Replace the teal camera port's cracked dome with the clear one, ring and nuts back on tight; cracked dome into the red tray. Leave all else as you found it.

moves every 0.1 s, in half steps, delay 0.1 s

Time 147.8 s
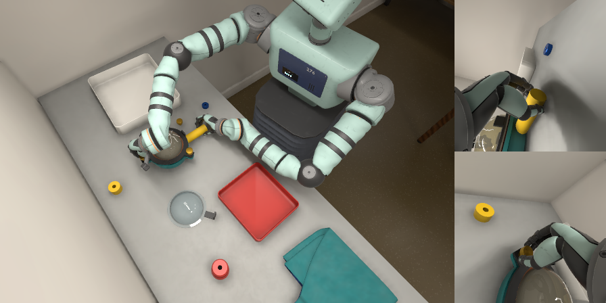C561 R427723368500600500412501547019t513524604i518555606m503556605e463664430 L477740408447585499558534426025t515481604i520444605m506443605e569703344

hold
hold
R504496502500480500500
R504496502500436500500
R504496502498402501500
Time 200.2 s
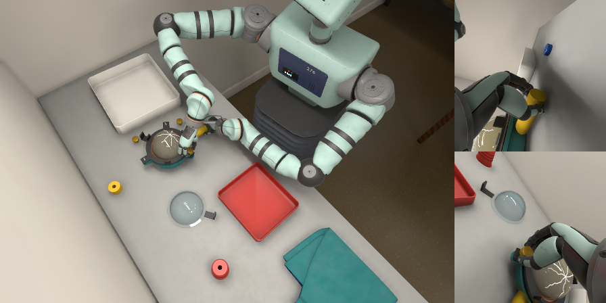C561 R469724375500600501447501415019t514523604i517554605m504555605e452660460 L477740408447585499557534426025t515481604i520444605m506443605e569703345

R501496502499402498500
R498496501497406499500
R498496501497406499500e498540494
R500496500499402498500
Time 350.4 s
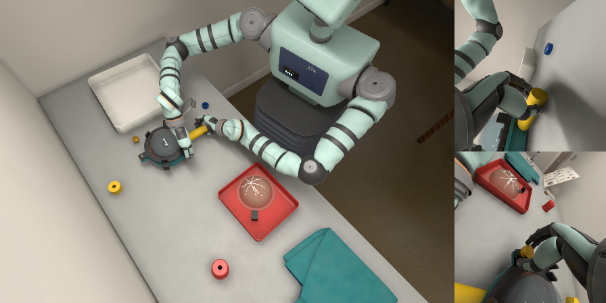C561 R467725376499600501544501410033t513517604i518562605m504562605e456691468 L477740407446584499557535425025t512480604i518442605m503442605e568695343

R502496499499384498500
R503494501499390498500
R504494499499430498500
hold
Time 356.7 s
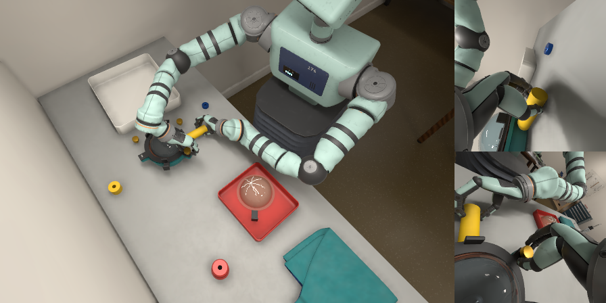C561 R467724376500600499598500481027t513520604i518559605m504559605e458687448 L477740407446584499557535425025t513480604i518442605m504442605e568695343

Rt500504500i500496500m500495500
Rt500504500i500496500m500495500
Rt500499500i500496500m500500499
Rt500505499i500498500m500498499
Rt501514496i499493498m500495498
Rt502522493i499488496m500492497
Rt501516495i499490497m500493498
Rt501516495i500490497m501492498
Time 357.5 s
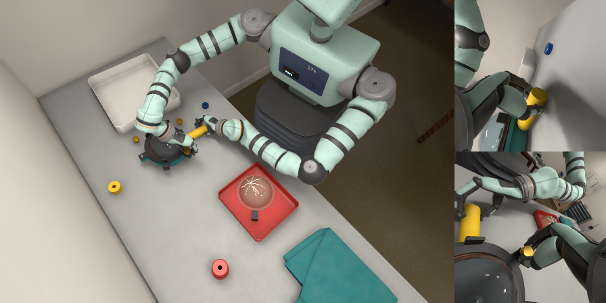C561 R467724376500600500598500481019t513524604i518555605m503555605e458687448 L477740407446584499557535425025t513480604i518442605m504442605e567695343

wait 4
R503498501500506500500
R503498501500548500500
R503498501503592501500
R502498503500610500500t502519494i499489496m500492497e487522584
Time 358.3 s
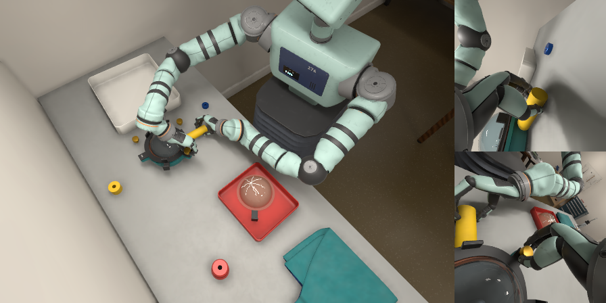C561 R467724376500600500594500466019t513523604i519554605m504555606e457688452 L477740407446584499557535425025t513480604i518442605m504442605e567695343

R503498501497606499500t502521492i498487495m500491496
R503496501497566499500t503523492i498486495m500490496
R503496501499524498500t503523491
hold
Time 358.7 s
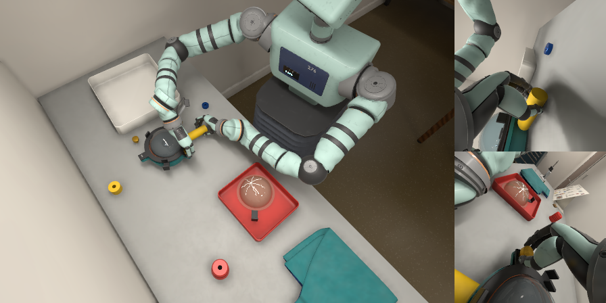C561 R467724376500600500551500414018t512524604i518554605m503555606e455690466 L477740407446584499557535425025t513480604i518442605m504442605e568695343

Rt503520493i500488496m501491496
Rt502516495i500490497m501492497
hold
R501496502m500492497
hold
Rt502517495
R501496502t502519494i499487496m500491497
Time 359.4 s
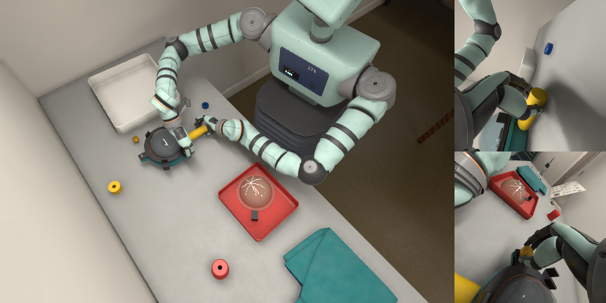C561 R467724376501600499549499413018t513524604i518555605m503555606e455690467 L477740407446584499557535425025t513480604i518442605m504442605e567695343

Rt502522492i499486495m501490496
Rt503523492i499485495
R501496502501508502500t503524490i499484494m501489495
R503496501500524500500t503525490
R502496499500536500500i499483494m500488495
R503496501500540500500
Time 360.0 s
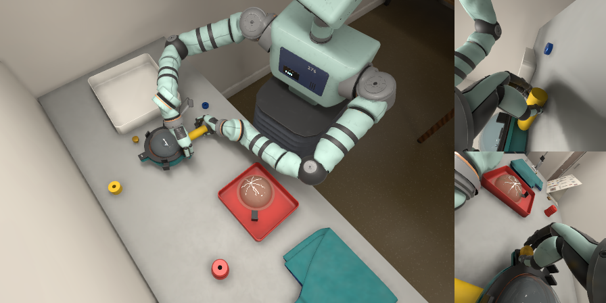C561 R467724376501600500538499408018t513525604i518554605m503555606e455690468 L477740407446584499557535425025t513480604i518442605m504442605e567695343

R503496501500532500500t502522492i498486495m501490496
Rt502517494i498489496m501491497
Rt502520493i498487495m501490496
R501496502t503522492i499485495m500489496
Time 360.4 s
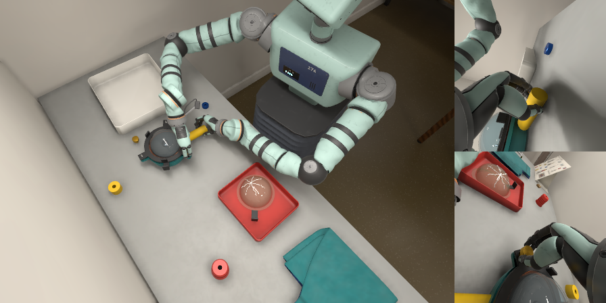C561 R467724375501600500521500402018t513524604i518555605m504555606e455689470 L477740407446584499557535425025t513480604i518442605m504442605e567695343

Rt503525490i499483494m500488495
R501496502500508500500
R503496501500524500500
R503496501501536502500
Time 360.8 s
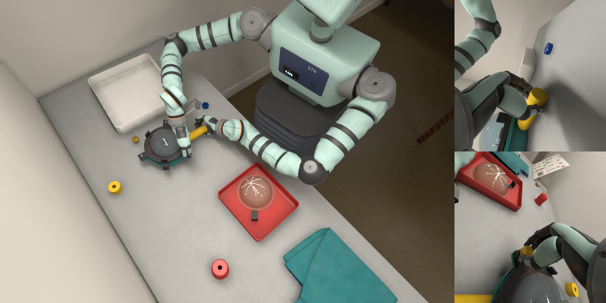C561 R467724375501600500519499402018t513525604i518554605m503555606e455689471 L477740407446584499557535425025t513480604i518442605m504442605e567695343

R501496502501540502500
R501496502500532500500t503522492i499485495m501490496
Rt503524490i499483493m501489495
R501496502500504500500
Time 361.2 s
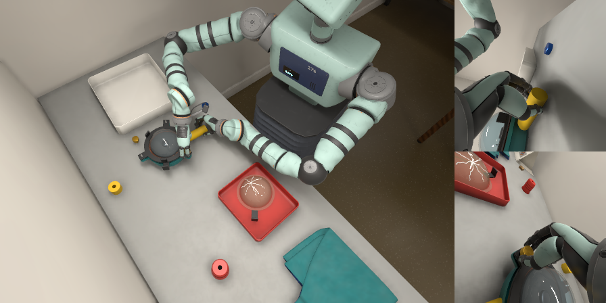C561 R467724375501600500493500400018t513525604i518554605m503555606e454688471 L477740407446584499557535425025t513480604i518442605m504442605e567695343

hold
Ri499484494
R501496502500508500500
R501496502500522500500
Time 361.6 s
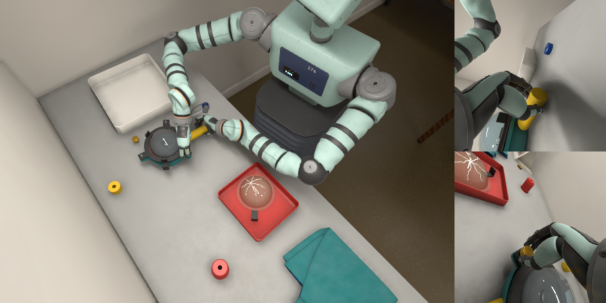C561 R467724375501600500490500400018t513525604i519554605m503555605e454688471 L477740407446584499557535425025t513480604i518442605m504442605e567695343

R503496501501534502500
R503496501501540502500
R501496502500532500500
R501496502500516500500t504522492i498486495m501489496
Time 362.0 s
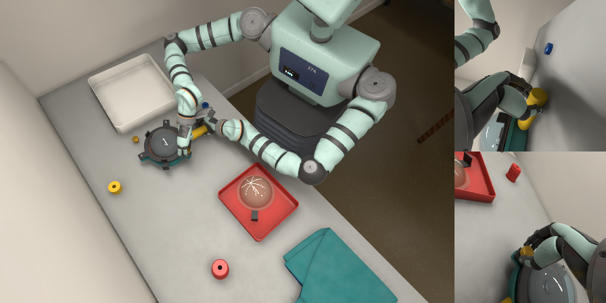C561 R467724375501600500466500406018t512525604i519554605m503555605e454688469 L477740407446584499557535425025t513480604i518442605m504442605e567695343

Rt505524491i498484494m501488496
Rm501488495
Rt505525490
R501496502501508502500
R503496501501522502500
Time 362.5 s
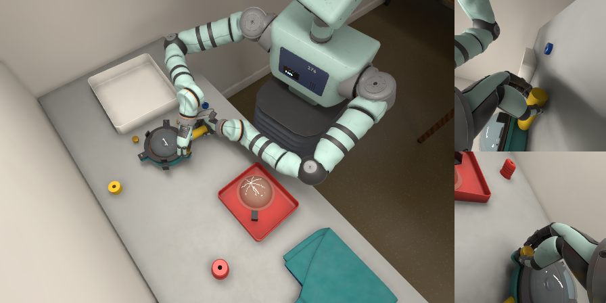C561 R467724375501600499462500408018t512524604i519554605m504555606e455688468 L477740407446584499556535425025t513480604i518442605m504442605e567695343

R503496501500534500500
R501496502500540500500
R503496501500532500500
R501496502500516500500
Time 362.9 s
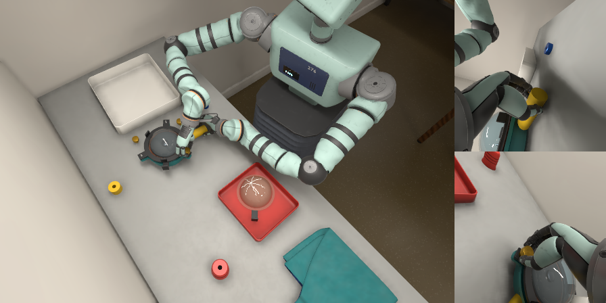C561 R467724375500600499442500418018t511525604i519554605m504556606e455688465 L477740407446584499556535425025t513480604i518442605m504442605e567695343

Rt508525490
R502496503
hold
R501496502500510500500
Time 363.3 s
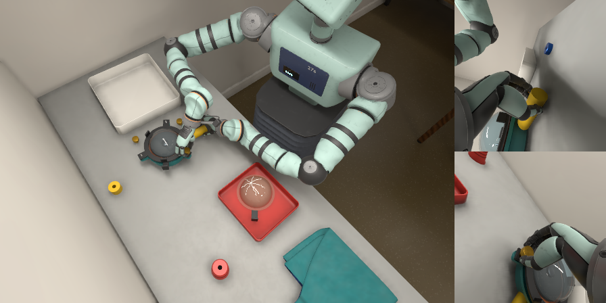C561 R467724375500600499437499423018t511525604i519554605m504556606e455688464 L477740407446584499556535425025t513480604i518442605m504442605e567695343

R501496502502524499500
R503496501502534499500
R503496501501540502500
R503496501501534502500t509525490m500487495
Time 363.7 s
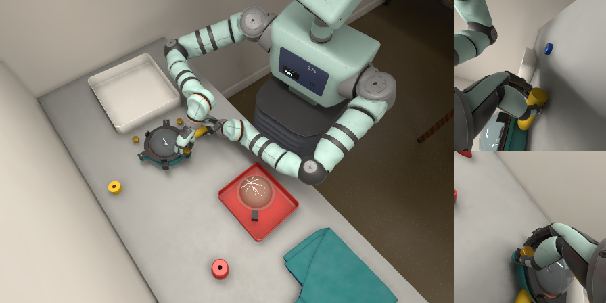C561 R467724375501600499426500433018t511524604i519554605m504556606e455688460 L477740407446584499556535425025t513480604i518442605m504442605e567695343

hold
hold
Rt502522491m500486494
R502498506t495514494m500486494
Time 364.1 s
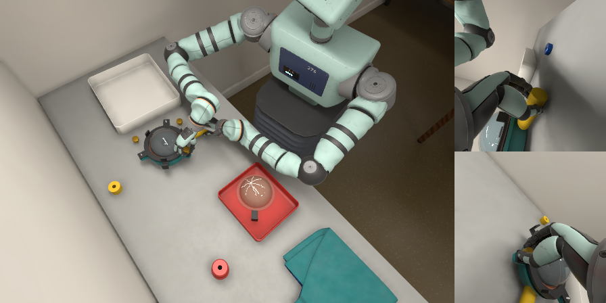C561 R467724374500600499417500445008t522532602i518550604m504555605e456687456 L477740407446584499556535425025t513480604i518442605m504442605e567695343

R505498507502508499500t493509496i499489496m500490497
R503500505502524499500
R503500505500534500500t494508497m501489497
R505500507500540500500t494509496i500488495
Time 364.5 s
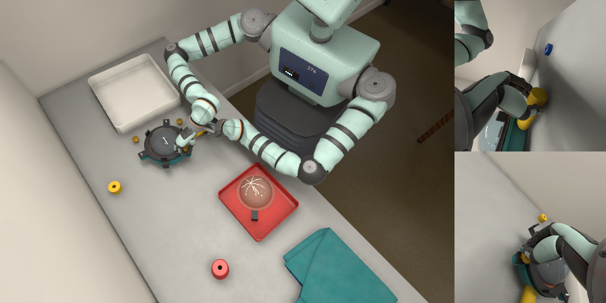C561 R466724374500600500412500452000t522542598i517547603m503552605e456687454 L477740408447585499556535425025t513479604i518442605m504441605e567695343

R505500507502532499500m501488496
R505500507502516499500t494509496i499487495m500487495
hold
Rt494510495
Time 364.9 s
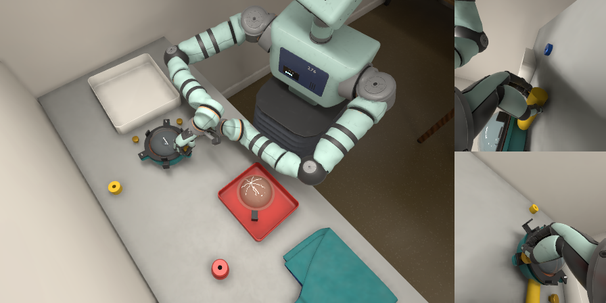C561 R466724374499600499404499472000t522542599i518547604m504552606e457684449 L477740408447584499556535425025t513479604i518442605m504441605e567695343

Rt495510495i500487494
Rt495507497i501490496m501490496
Rt493494502i501501499m500499498
Rt491479505i500513501m500509499
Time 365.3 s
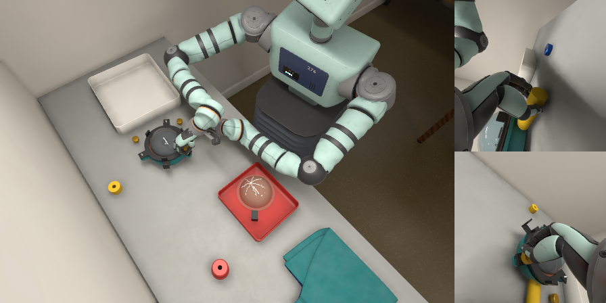C561 R466724374499600499404499472000t522542599i518546604m504552606e457684449 L477740408447584499556535425025t513479604i518442605m504441605e567695343

Rt490473505i500517501m500512499
Rt488469505m500512500
Rt487471502m500506500
Rt492485500
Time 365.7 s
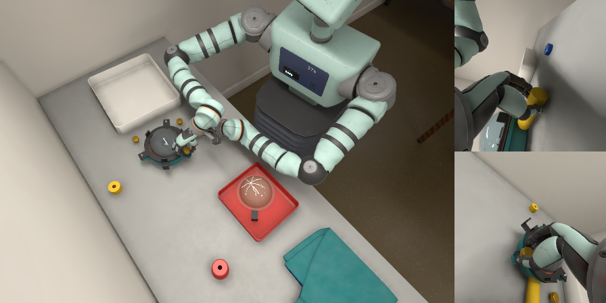C561 R467724375500600500404500473033t514517604i518562605m504563605e457684449 L477740407446584499556535425025t513479604i518442605m504441605e567695343

Rt499499500
Rt502505500
Rt503507500
hold
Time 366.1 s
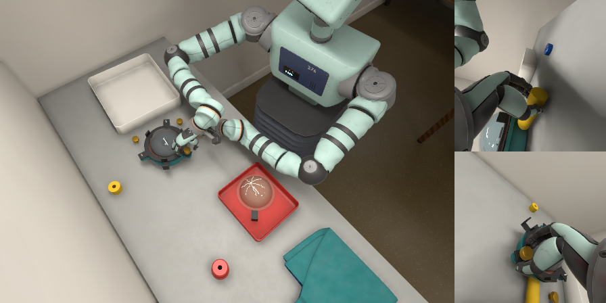C561 R466724375500600500404500472041t511511604i518564605m503564605e457685449 L477740407446584499556535425025t513479604i518442605m504441605e567695343

hold
R503470501500496500500
R495442503500490500500
R461438514500486500500
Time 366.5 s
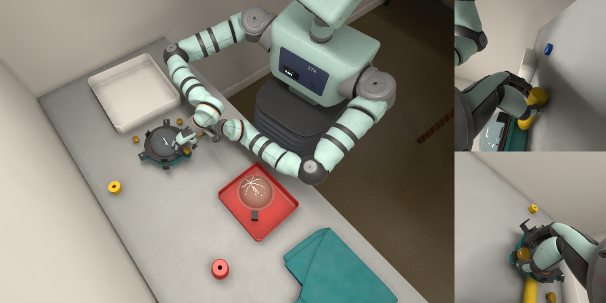C561 R466720375500600500405500470037t512515604i518564605m503564605e457683449 L477740407446584499556535425025t513479604i518442605m504441605e567695343

R424450528500482500500e483496563
R402472538500482500500e486510575
R393490542500482500500
R391496543500482500500
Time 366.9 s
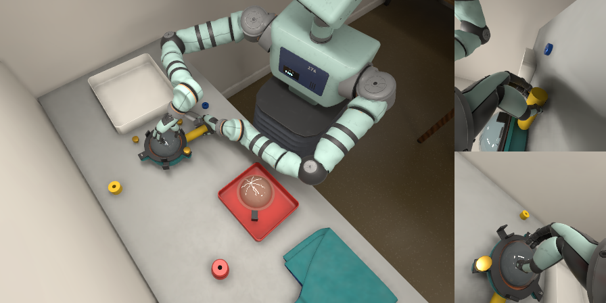C561 R449712382501600500409501458037t512515604i518564605m503564605e453681461 L477740407446584499556535425025t513479604i518442605m504441605e567695343

R393498542501484502500
R392500540499484503500
R396508540498482501500
R413536536500482500500 Lt510449463i499540476m501524488
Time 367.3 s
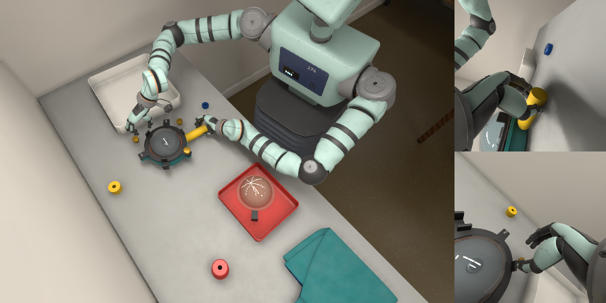C561 R424712391501600500415501447037t512515604i518564605m503564605e453681476 L477740407446584499556535425025t513479604i518442605m504441605e568695343

R435566525501484502500
R466574514499490503500
R492566503498494501500 Li500539477m505525487
R504546499500496500500
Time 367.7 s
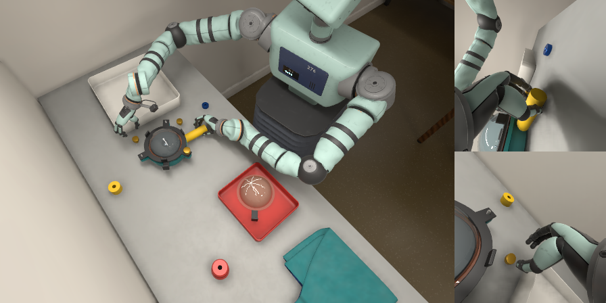C561 R412726396501600500421501438037t512515604i518564605m503564605e454686481 L477740408446584499556535425025t512480604i517442605m498442605e567695343

R506526498
R504514499501498502500 Lm502524489
R504506499
hold
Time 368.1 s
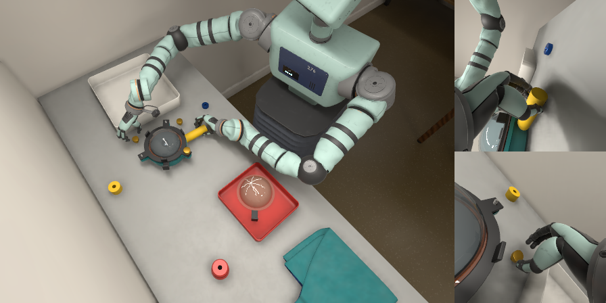C561 R412732396501600501423501437037t512515604i518564605m503564605e455689481 L477740408446584499556535425025t513480604i518442605m501442605e567695343

Lm505525488
hold
hold
hold
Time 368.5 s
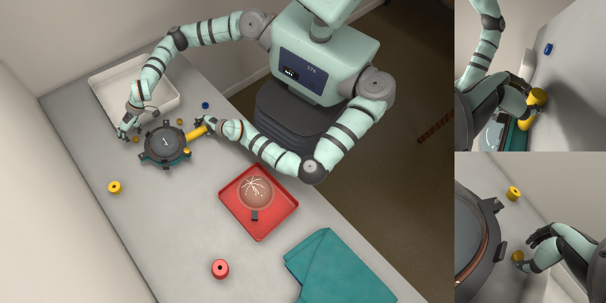C561 R412732396501600501423501437037t512515604i518564605m503564605e455690481 L477740407446584499556535425025t513479604i517442605m501442605e567694343

hold
hold
R504496499
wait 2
R504514502498500501500
R505530504
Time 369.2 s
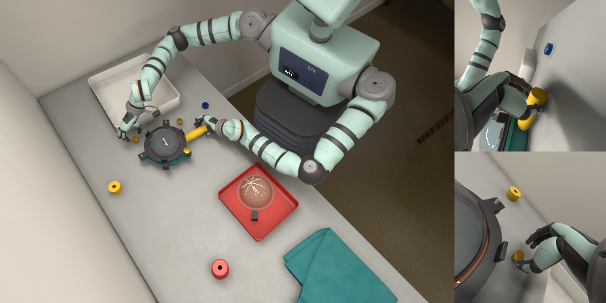C561 R413732396501600501423501437037t512515604i518564605m503564605e455690481 L477740407446584499556535425025t513480604i518442605m502442605e567695343

R504528502
R503518501
R504508499
R504502499
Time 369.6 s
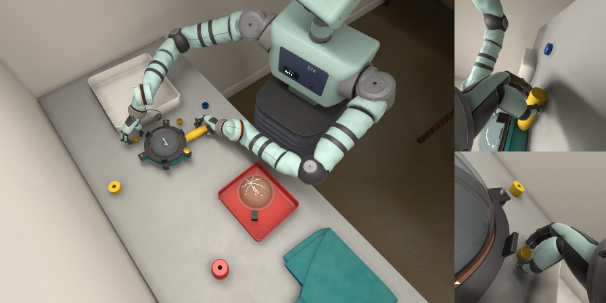C561 R413739396500600500423500437037t512515604i518564605m503564605e456693481 L477740407446584499556535425025t513480604i518442605m502442605e567695343

R503500501
hold
hold
hold
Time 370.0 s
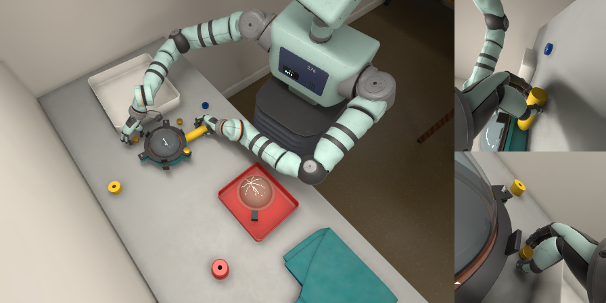C561 R413740396500600500423500437037t512515604i518564605m503564605e457693481 L477740407446584499556535425025t513480604i518442605m502442605e567695343

hold
Rt500504500i500495500m500496500
R502496499
Rm500496500
Rt500503500i500495500m500496500
Rt500503500i500495500m500496500
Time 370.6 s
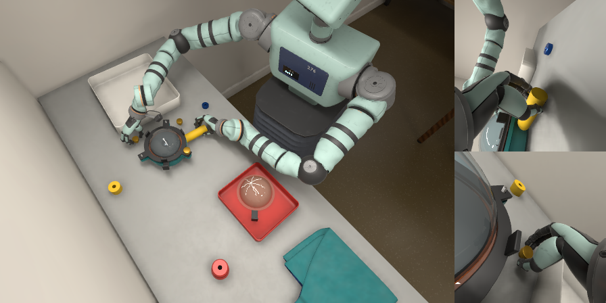C561 R413740396500600500423500437029t513518604i518559605m503560605e457693481 L477740407446584499556535425025t513480604i518442605m502442605e567695343

Rt500503500m500496500
Rt500503500i500495500m500496500 Lt509449464i500540477
Rt500504500i500495500m500496500
Rt500499500i499500500m500496500
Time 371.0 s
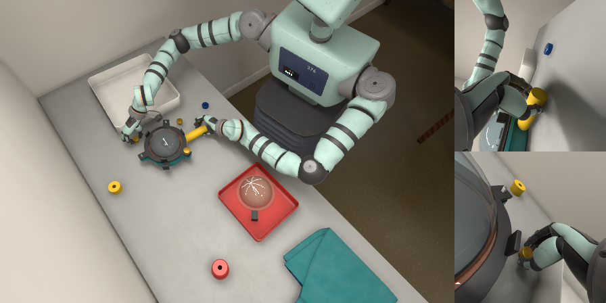C561 R413740396500600500423500437022t513520604i518554606m503555605e457693481 L477740407446584499556535425025t513480604i518442605m502442605e567695343

Rt500501500i499498499m500501500
Rt501507498i499495498m500499499
Rt501514497i500491498m500498499
Rt501513497i500492498m500497499
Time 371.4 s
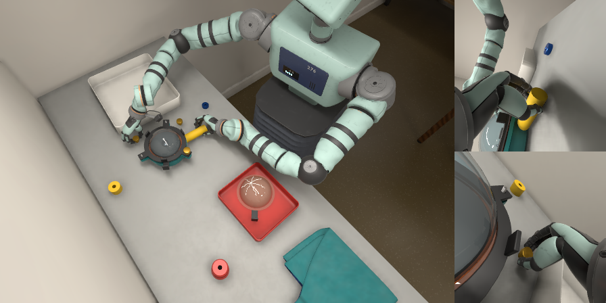C561 R413740396500600500423500437021t513521604i517553605m503555605e457693481 L477740407446584499556535425025t513480604i517442605m502441605e567695343

hold
Ri499491497m500496498
hold
R503492501t501512497m500496499
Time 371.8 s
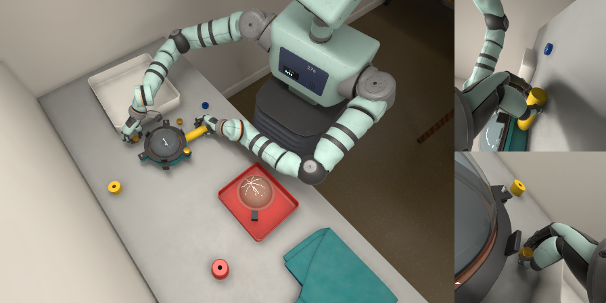C561 R413740396500600500423500437019t513522604i518553605m503554605e457693481 L477740407446584499556535425025t513480604i517442605m502441605e568695343

R503470501500494500500
R503442498500484500500t501513497i500491497
R505414494500472500500
R510400486500458500500
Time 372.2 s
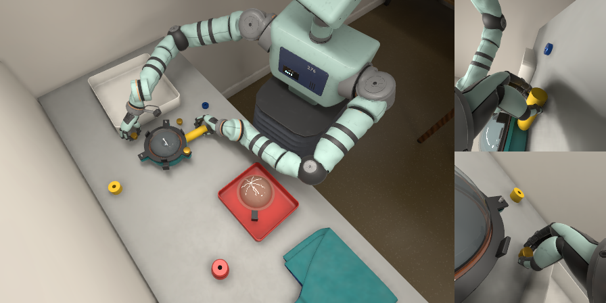C561 R413734396500600500426500432019t513522604i517553605m503554605e456690482 L477740407446584499556535425025t513480604i517442605m502442605e568695343

R523416463500436500500t501515496i499490497m501495498
R535442437500414500500
R542468423500404500500
R544490423500404500500i500489496
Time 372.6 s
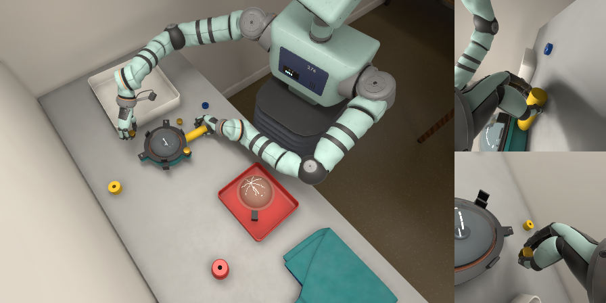C561 R418716386500600500474500403019t512522604i517553605m504554605e453684476 L477740407446584499556535425025t513480604i517442605m502441605e568695343

R538502435497414499500
R529508451498426501500
R520512472498448501500
R510514490500468500500
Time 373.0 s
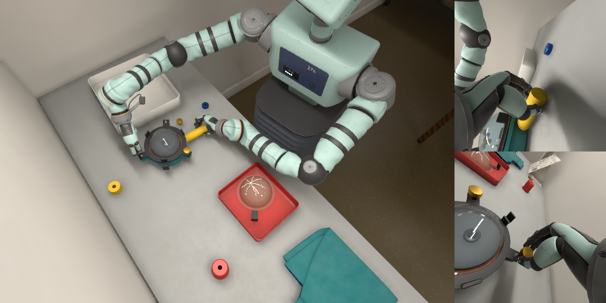C561 R425718373500600499534499406019t512522604i519552605m504554605e456685455 L477740407446584499556535425025t513480604i517442605m502441605e567695343

R504510499501482502500
R501504502501490502500t502516495i499490497
R503500501501494502500
R503498501
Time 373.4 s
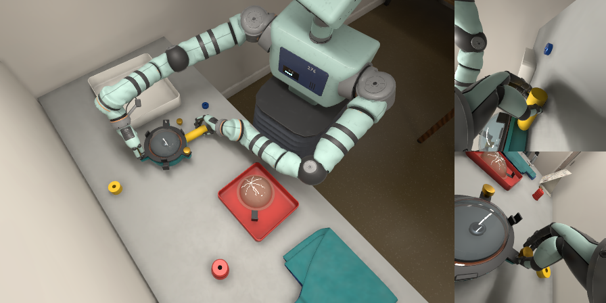C561 R425720372501600500546499411019t512522604i519552605m504554605e457684448 L477740407446584499556535425025t513480604i517442605m502442605e568695343

hold
hold
R506500501
R506506501
R506506501t503515496
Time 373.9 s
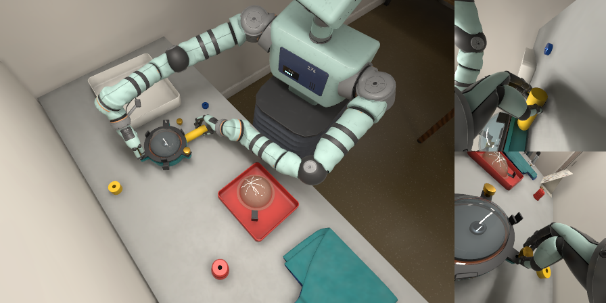C561 R425721372500600500547500412018t512522604i519552605m504554605e458684448 L477740407446584499556535425025t513480604i517442605m502441605e568695343

R506506501
R503504501
R503502501500498500500
hold
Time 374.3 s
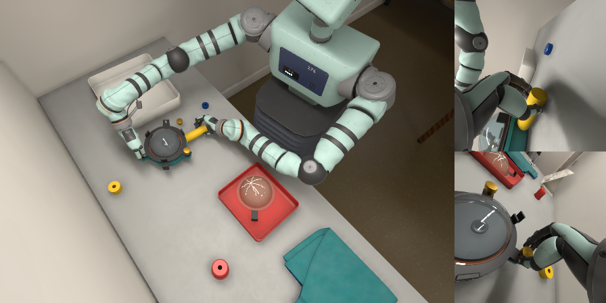C561 R425723372500600500547500412019t513522604i519553606m504554605e458685448 L477740407446584499556535425025t513480604i517442605m502442605e568695343

R504498502500500500500
hold
hold
R503498501500546500500
R502498499501590502500
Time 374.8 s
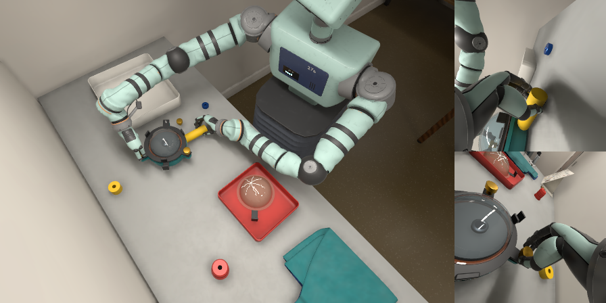C561 R425723372500600500547500412019t513522604i519553606m504554605e458685448 L477740407446584499556535425025t512480604i517442605m502441605e568695343

R502498499500604500500 Lt508449464m502525487
R502498499497606499500e493506546
R503500498498606501500
R502500499500606500500 Lm499523489
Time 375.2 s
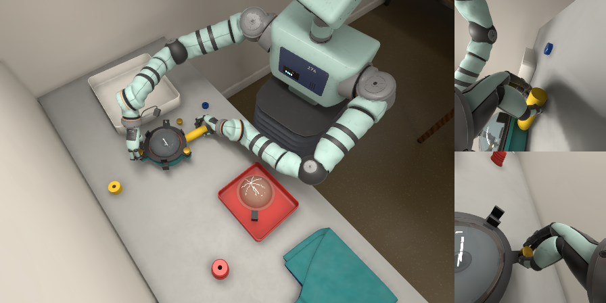C561 R425723372500600501476501403019t513522604i519552605m504554605e455688462 L477740407446584499556535425025t512480604i517442605m505442605e568695343

R502498499500608500500
R500498500498608501500 Lt509449464m498522490
R500498500499608503500 Lm496521491
R500498500501608502500
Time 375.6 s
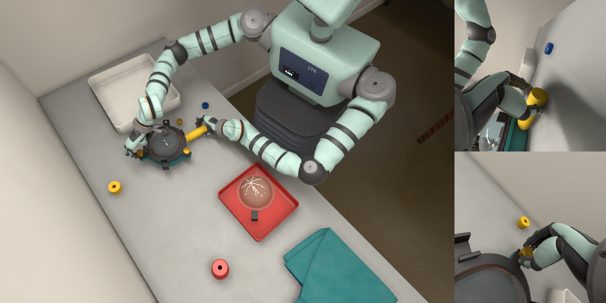C561 R425723372501600500413501450018t512522604i519552605m504554605e456687458 L477740407446584499557535426025t512480604i518442605m509442605e568695343

R500498500503608501500
R500498500503600501500
R503498501501562502500
R503498501501522502500
